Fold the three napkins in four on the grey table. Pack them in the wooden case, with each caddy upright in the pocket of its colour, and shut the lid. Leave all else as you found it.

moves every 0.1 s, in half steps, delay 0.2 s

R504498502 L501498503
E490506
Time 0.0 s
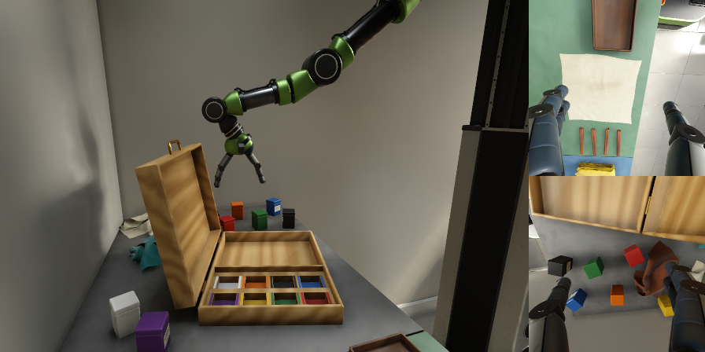C512 R485551470500600500403500474126t500425646i512574647m488574647e549466476 L583552265500600500597500525126t500575645i512426647m488426647e614477330

E464519
E431537
E402552
E391558
E400553
E429538
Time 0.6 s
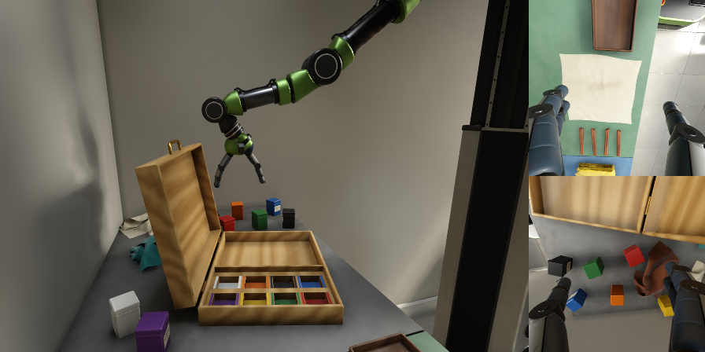C512 R485551470500600500403500474126t500425646i512574647m488574647e549465476 L583552265500600500597500526126t500575645i512426647m488426647e614476330

hold
hold
hold
hold
hold
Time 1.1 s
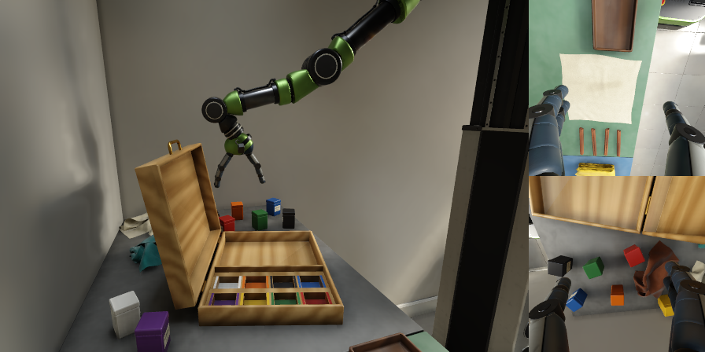C512 R485551470500600500403500474126t500425646i512574647m488574647e549465476 L583552265500600500597500526126t500575645i512426647m488426647e614476330

hold
R506502501498496502500 L496496499494494503500t500499500i500501500m500501500
R508506501496490503500t500501500 L487494492489488506500t500498500
R512512498495482505500t500504501i500497501m500497501 L475490486481480509500t500496501i500503501m500503501
R515516495493476507500t500503500i500497500m500497500 L466488481476472512500t500497500i500503500m500503500
R517518493491472510500t500505502i500495502m500495502 L460486478472468515500t500496501i500504501m500504501
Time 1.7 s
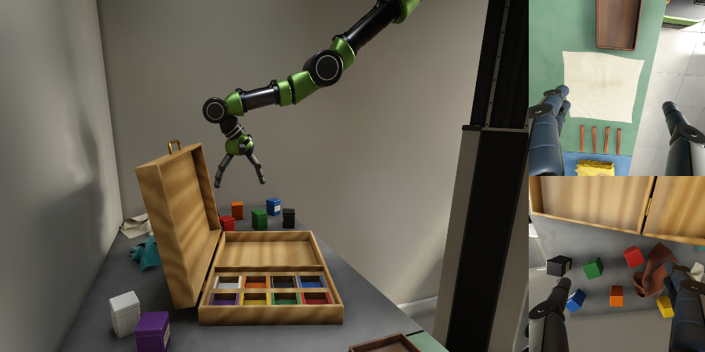C512 R485552470499600499404499472126t500426646i512574647m488574647e550466476 L581551264499600497596502529126t500574646i512427647m488427647e614477330

R519518493489470510500t500501499i500498499m500498499 L458484479470466515500t500498500i500502500m500502500
R519516493489470510500t500503501i500498501m500498501 L457484483470464517500t500497501i500502501m500502501
R521512492491470510500t500509503i500493502m500493502 L459482485470464517500t500492502i500506502m500506502
R523510492491470510500t500500499i500501500m500501500 L460482489472462517500t500500499i500499500m500499500
R523508494493470509500t500506501i500495501m500495501 L460480491474462516500t500495501i500504501m500504501
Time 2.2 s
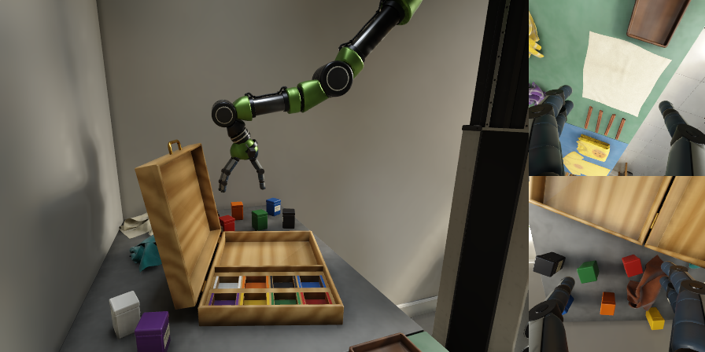C512 R488555468495600493410492457122t500430646i512569647m488569647e557474476 L574549260493598480588516545122t500569646i512431647m488431647e613478332

R523506494493468509500t500496497i500502498m500502498 L460478493477460518500t500502498i500499498m500499498
R523504494495468507500t500500498i500500498m500500498 L462478492479460520500t500500499i500501499m500501499
R525502492495468507500i500500498m500500498 L464476494481458519500i500501498m500501498
R527502491495468507500t500503501i500499500m500499500 L467476495481458519500t500497500i500501500m500501500
R527502491495468507500t500513502i500491502m500491502 L467474495481458519500t500487502i500508502m500508502
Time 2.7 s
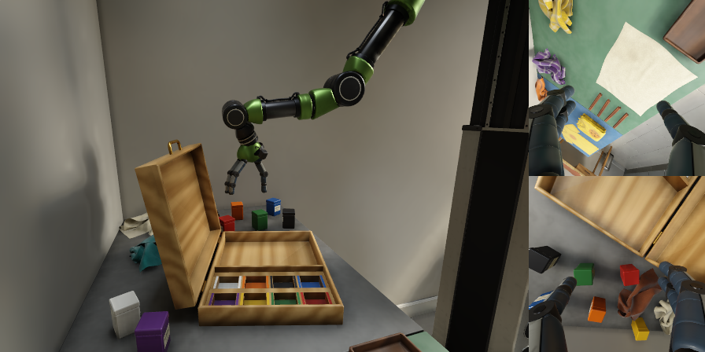C512 R492557466491599487423485438116t500434646i512566647m488566647e567481477 L565545257489591460569536563115t500566646i512434647m488434647e613479336

R527500493495468507500t500501500i500499500m500499500 L471476497481458519500t500499500i500501500m500501500
R528498495497468507500t500506501i500495501m500495501 L471474499485458519500t500495501i500505501m500505501
R528494495499466504500t500497498i500501498m500501498 L474476502489456520500t500503498i500499498m500499498
R528490495499466504500t500502500i500500499m500500499 L473474507491456522500t500500499i500499499m500499499
R529488493499466504500t500509501i500494501m500494501 L474476513491456522500t500492501i500505501m500505501
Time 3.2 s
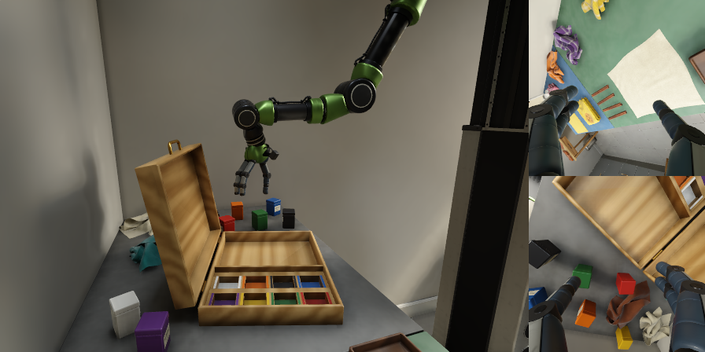C512 R497557464490598482439480423104t500440647i512561648m488561648e575486477 L559541256492584447543551574105t500560647i512439648m488439648e612480338

R529486493499468504500t500500499i500500499m500500499 L474476516493456521500t500499500i500500499m500500499
R529484493499468504500t500505500i500495501m500495501 L475476520493456521500t500493501i500506501m500506501
R528482495501468504500t500496498i500500499m500500499 L477478522495456521500t500503499i500500499m500500499
R528480495501466504500t500502500i500498500m500498500 L478480524497456521500t500498500i500502500m500502500
R528478495503466504500t500508500i500494500m500494500 L478480526499456520500t500491500i500507501m500507501
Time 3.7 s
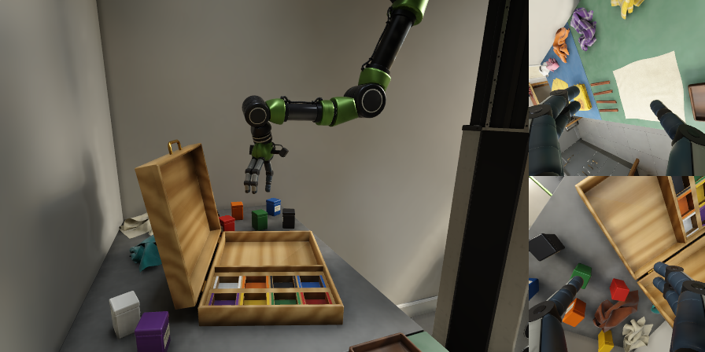C512 R502555462492597479458478412097t500444646i512558647m488558647e583489477 L554536258497581441512559580097t500556647i512442647m488442647e612481340

R528476495503466504500t500501500i500501500m500501500 L478480528503456520500t500501499i500499499m500499499
R528474495505466503500t500504500i500497500m500497500 L479482532506456521500t500496500i500504500m500504500
R528470495505468503500t500497499 L478482536506456521500t500503499i500500499m500500499
R528470495505468503500t500502500i500498500m500498500 L478482540506456521500t500498500
R526468496505468503500t500499500 L479482542506456521500t500493499i500504500m500504500
